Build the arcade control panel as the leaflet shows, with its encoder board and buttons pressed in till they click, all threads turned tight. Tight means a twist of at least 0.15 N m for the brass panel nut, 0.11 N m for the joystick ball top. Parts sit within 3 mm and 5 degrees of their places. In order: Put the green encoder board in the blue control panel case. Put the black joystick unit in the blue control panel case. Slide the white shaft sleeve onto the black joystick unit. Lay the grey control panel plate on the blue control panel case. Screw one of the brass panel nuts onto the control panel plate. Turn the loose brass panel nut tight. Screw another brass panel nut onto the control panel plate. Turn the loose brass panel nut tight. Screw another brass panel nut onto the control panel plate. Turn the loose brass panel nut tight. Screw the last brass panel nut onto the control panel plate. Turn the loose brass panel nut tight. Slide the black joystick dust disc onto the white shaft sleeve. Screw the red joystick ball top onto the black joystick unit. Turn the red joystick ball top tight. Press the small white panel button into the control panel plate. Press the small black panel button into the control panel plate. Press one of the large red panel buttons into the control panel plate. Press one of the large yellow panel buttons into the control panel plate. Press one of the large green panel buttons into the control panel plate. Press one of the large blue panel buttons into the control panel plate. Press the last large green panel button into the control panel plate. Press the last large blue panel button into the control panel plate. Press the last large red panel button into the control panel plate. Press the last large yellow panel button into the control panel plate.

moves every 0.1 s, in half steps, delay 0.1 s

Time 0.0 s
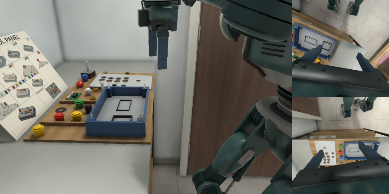C525 R522529466500600500514500401110e572471522 L508538389500600501514501401110e536500320

hold
B503497504
B510491513
B519483525
B527477535
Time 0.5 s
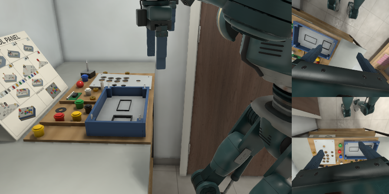C525 R515529465500600500518500402110e563471524 L505538388500600501518501402110e535500321

B531473540
B532473541
B528476536
B521482527
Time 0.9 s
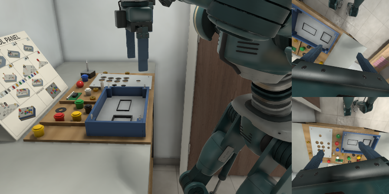C525 R494530463500600500529500404110e535471526 L492538385500600501529501404110e531500321

B511490515
hold
hold
hold
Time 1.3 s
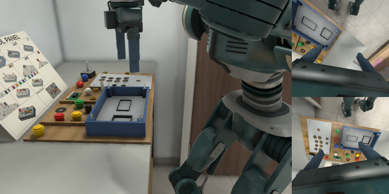C525 R490529462500600500532500405110e528471526 L490538383500600501532501405110e530500321

hold
hold
hold
hold
L512500484e515490483
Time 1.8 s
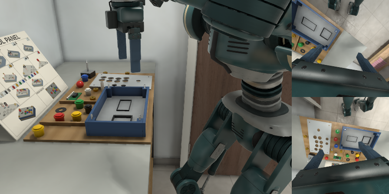C525 R490529462500600500532500405110e529471526 L490538383500600501532501405110e530500321

L526500463e532480464
L544500439e551486442
L557500420
L563500412
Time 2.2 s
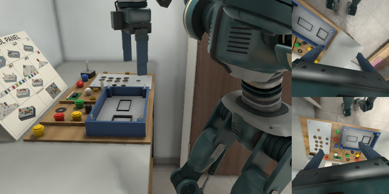C525 R490530462500600500532500405110e529472527 L497538374500600501532501405110e540498310

L563500410
L563500410
L563500410
L563500410
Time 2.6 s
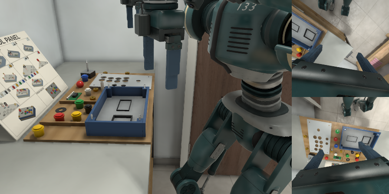C525 R490529462500600500532500405110e529472527 L510538355499600501532501405110e558503295

L563500410e602520455
L565500411e607518463
L562500414e602518474
L549500432
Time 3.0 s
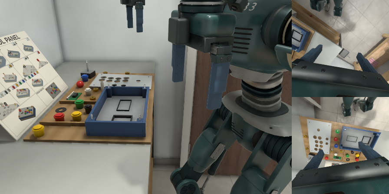C525 R490529462500600500532500405110e529472527 L524538335499600501532501405110e581507287

L533500453
L517500477
hold
hold
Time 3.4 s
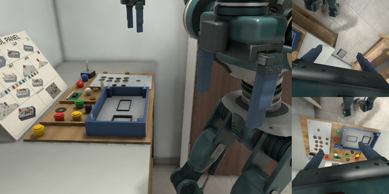C525 R490529462500600500532500405110e529471527 L530538327499600501532501405110e589509286

hold
hold
R498500504500502500500
R495498506497504501500
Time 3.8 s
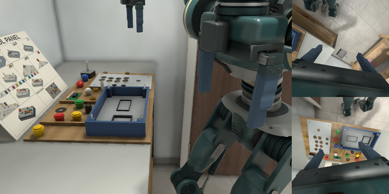C525 R489529462500600500531500405110e529472527 L530538327500600501532501405110e589509286

R491498511495508502500
R487498518495510502500e513510515
R485496524493512501500e517510515
R481496527490516502500e519518520
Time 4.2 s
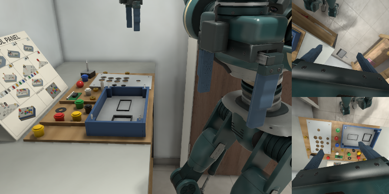C525 R487529466499600496524496403110e531474530 L530538327500600501532501405110e589509286

R479498530488518501500e518526524
R478502534488520501500e519530526
R477504536487520500500e518534528
R478508538485520500500e517540530
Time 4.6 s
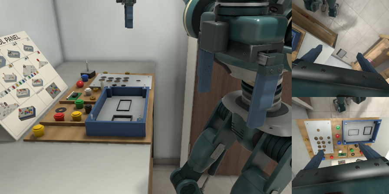C525 R482529473497599487510487401110e535481536 L530538327500600501532501405110e588509286

R476512537483522499500e517544530
R476518537481522498500e512550526
R475522535482520496500e509552524
R474528528481518493500e501558522
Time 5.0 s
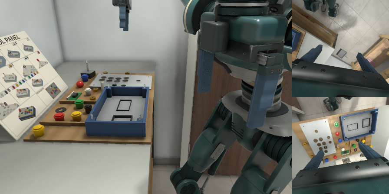C525 R477533481496596474494474404110e538492542 L530538327500600501532501405110e588509286

R475534521481516493500e495564520
R474540514481514493500e491566516
R473544505482512492500e483560508
R473548496484510491500e474562504
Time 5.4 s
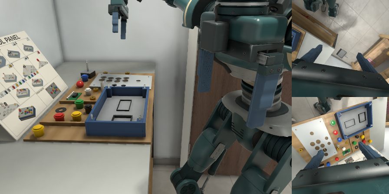C525 R472542484497592460482460410110e536505545 L530538327500600501532501405110e588509286

R474548486487506490500e466558498
R471548476489502491500e459550494
R473550468492500490500e454548485
R472544461495498491500e448542483
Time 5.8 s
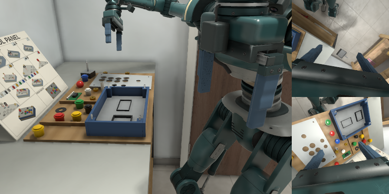C525 R466552479503588452477454414110e528517543 L530538327500600501532501405110e588509286

R474542457500496491500e447530476 Le504496502
R474538455503494493500e445516472 Le502498501
R474532451507492494500e442510469
R475530453511492496500e444500468
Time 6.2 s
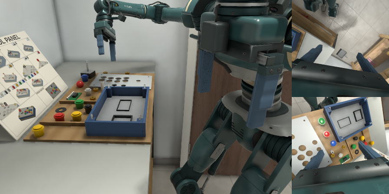C525 R460561470511588454478457412110e515522537 L530538327500600501532501405110e589509286

R475526460512492499500e451492468
R475518464515492500500e451486464
R477514469517492501500e455478464 Le500500500
R476510476518494504500e463472465
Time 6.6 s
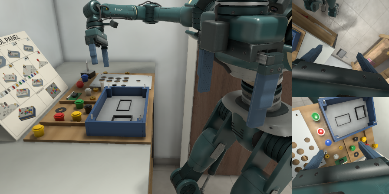C525 R455565462514593465483467407110e505519529 L530538327500600501532501405110e589508286

R474506486521494507500e469468468
R474502490521496507500e469464466
R473498496521498507500e475462469
R475492502519498507500e483462475
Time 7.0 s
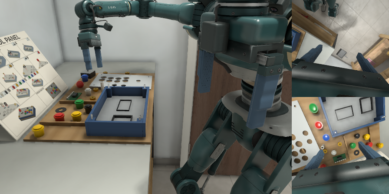C525 R449566459510598480488482402110e498511522 L530539327500600501532501405110e589509286

R476490504518498508500e485464475
R477490507518500508500e489466477
R478490510516502508500e491472481
R482490510512500508500e495478487
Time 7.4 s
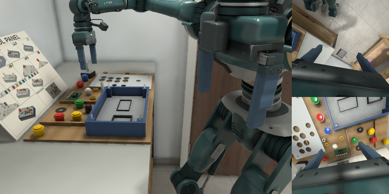C525 R444563461504600494489494401110e495504517 L530538327500600501532501405110e589509286

R485490509510500507500e495478487
R488492508509500504500e498482490
R493494506505502503500e499486493
R497496503504500502500e501494498
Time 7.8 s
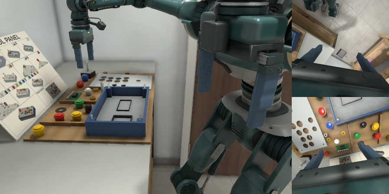C525 R441561463501600500489500401110e495500515 L530538327500600501532501405110e589509286

hold
R500500500500500500500
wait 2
R491514500500500500460
R478530501500500500460
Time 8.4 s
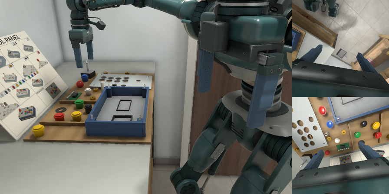C525 R441561463500600500489500401110e494501515 L530538327500600501532501405110e589509286

R462552502500500500460
R450568503500500500460
R444576503499500502460
R446574504499502502462
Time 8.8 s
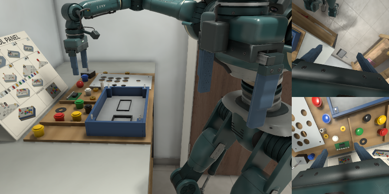C525 R432574463501600500489501401075e489506509 L530538327500600501532501405110e589509286

R461560504
R477542503
R491520500
hold
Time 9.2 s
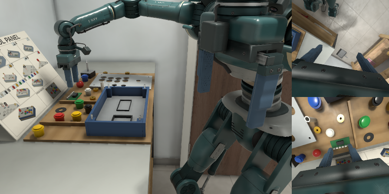C525 R425585464500600500488500401042e486511504 L530538327500600501532501405110e589509286

hold
hold
R500508500
R500518500500498500500
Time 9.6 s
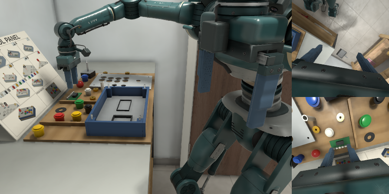C525 R425586464500600500488500401042e486511504 L530538327500600501532501405110e589509286

R502534501
R504546502503498499500e497510492
R502546501
R501538498
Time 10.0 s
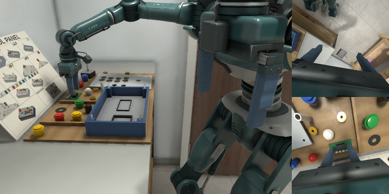C525 R426594464500600502490502401042e485514502 L530538327500600501532501405110e589509286

R500522500
R500506500
hold
R500500500500500500460
R500500500500500500460
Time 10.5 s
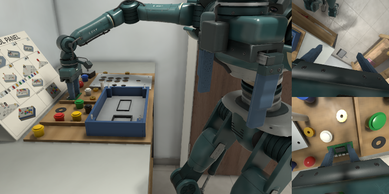C525 R426597464500600502490502401042e485515502 L530538327500600501532501405110e589509286

R500500500500500500460
hold
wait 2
R500500500500500500466
hold
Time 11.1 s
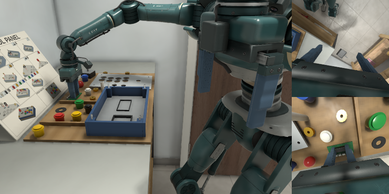C525 R426597464500600502490502401029e485515502 L530538327500600501532501405110e589509286

hold
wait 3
R500468500
R505438498
R528430487
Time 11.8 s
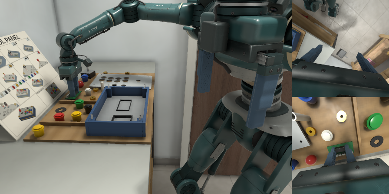C525 R426591464500600501490501401029e486513503 L530538327500600501532501405110e589509286

R556442475500498500500
R573454465
R583466459500498500500
R588472457501498498500
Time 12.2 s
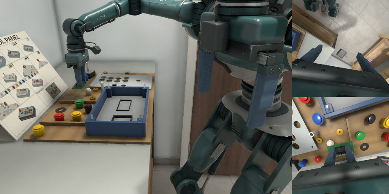C525 R440580457499600501491501400029e490506510 L530538327500600501532501405110e589509286

R587474459e512478512
R588484457499498497500e509482509
R591498456e504490502
R588512457500498500500e498496495
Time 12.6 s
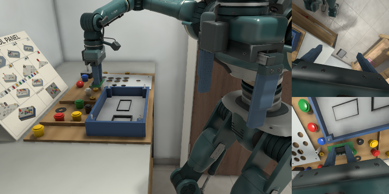C525 R459577447500600501492501400029e492503512 L530538327500600501532501405110e589509286

R583526459500498500500e492500488
R577544461e486510483
R569556466498498499500e482514472
R550550477
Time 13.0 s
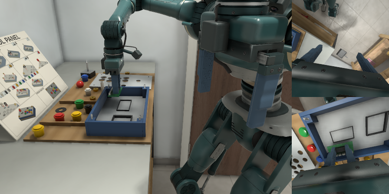C525 R476585439500600501493501400029e489504508 L530538327500600501532501405110e589509286

R532532484
R517516492
hold
R500500500501498498500
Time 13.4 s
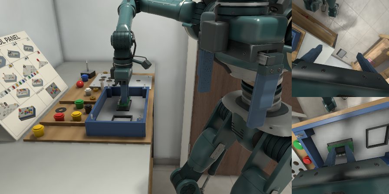C525 R481590437500600500494500400029e488506506 L530538327500600501532501405110e589509286

hold
R500500500500500500500
hold
hold
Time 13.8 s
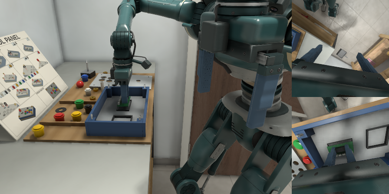C525 R481590437500600500494500400029e488506506 L530538327500600501532501405110e589509286

R500508500
R500518500
R500522500
R498518499
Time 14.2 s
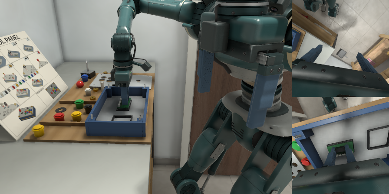C525 R481593437500600500494500400029e487507505 L530538327500600501532501405110e589509286

R500510500
hold
hold
R500512500
R500520500
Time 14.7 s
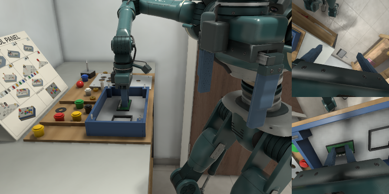C525 R481594437500600500494500400029e487508505 L530538327500600501532501405110e589509286

R499528502 L498500499
R499536502
R499536502
R499534502
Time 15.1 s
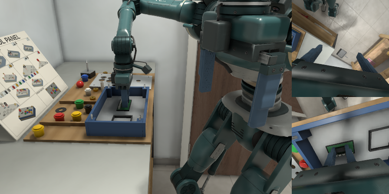C525 R481594436500600500494500400029e487508505 L531538327499600501532501405110e589509286

R499526502
R499516502
R499506502
R499498502
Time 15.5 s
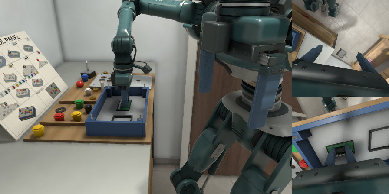C525 R481594436500600500494500400029e487508505 L530538327500600501532501405110e589509286

R499496502
hold
hold
hold
R499496502500500500510
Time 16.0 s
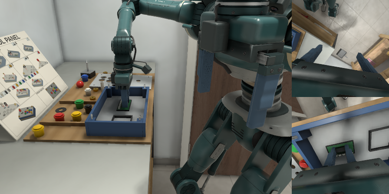C525 R481594436500600500494500400029e487508505 L530538327500600501532501405110e589509286

R499496502500500500507
hold
hold
hold
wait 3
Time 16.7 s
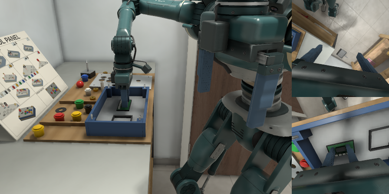C525 R481593437500600500494500400036e487508506 L530538327500600501532501405110e589509286

hold
hold
R500490500
R497476503500502500533
R486454520500514500500
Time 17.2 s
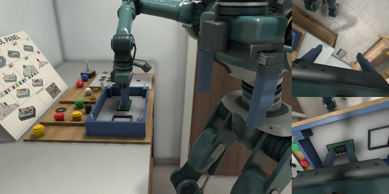C525 R480591437500600500494500400037e488507506 L530538327500600501532501405110e589509286

R474438543500526500500e533472548
R461438566500536500500
R452450581500544500500
R446468589501550498500
